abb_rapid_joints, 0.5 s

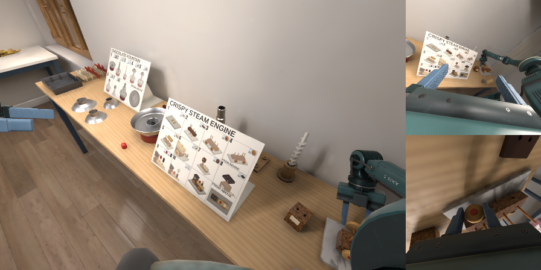R joints -1 61 -11 64 -110 101 36, 216 -563 825, -51 21 -83, -74 -60 30, 42. L joints 44 41 -13 88 -61 89 -31, 491 199 1212, 3 -96 -27, -91 -14 39, 110. Torso joints 496. Base. Head -17 41. Camera 110 -25 1431, 72 -22 -66, -29 -96 0
T_ROB_R: MoveAbsJ [-0.8,61.3,-11.0,63.9,-110.3,101.4,36.2], vmax, fine, tool0;
T_ROB_R: g_MoveTo 42.5;
T_ROB_L: MoveAbsJ [44.0,41.5,-13.4,87.9,-61.5,88.9,-31.1], vmax, fine, tool0;
T_ROB_L: g_MoveTo 110.0;
Set_torso [495.9];
Set_base [0.0,0.0,0.0];
Set_head [-17.1,41.4];

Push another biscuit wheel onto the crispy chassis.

T_ROB_R: MoveAbsJ [-3.5,61.6,-10.3,66.4,-109.8,100.3,38.0], vmax, fine, tool0;
T_ROB_R: g_MoveTo 35.7;
Set_base [0.2,0.0,0.0];
